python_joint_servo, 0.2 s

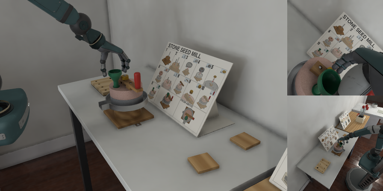R joints -16 2 129 11 2, 497 141 220, 1 2 -100, 97 25 2, 69, tips 15 5 125, 24 89 126, 7 89 125. Torso joints 659. Base. Camera 365 -887 579, 21 88 -42, 97 -25 -5
arm.servo_j([-0.278, 0.035, 2.252, 0.191, 0.031])
arm.gripper.move(0.069)
arm.move_thumb(0.015, 0.005, 0.125)
arm.move_index(0.024, 0.089, 0.126)
arm.move_middle(0.007, 0.089, 0.125)
torso.move(0.659)
base.move(0.000, 0.000, 0.000)

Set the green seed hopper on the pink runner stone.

arm.servo_j([-0.277, -0.027, 2.225, 0.294, 0.040])
arm.gripper.move(0.083)
arm.move_thumb(0.015, -0.002, 0.125)
arm.move_index(0.024, 0.096, 0.125)
arm.move_middle(0.006, 0.096, 0.125)
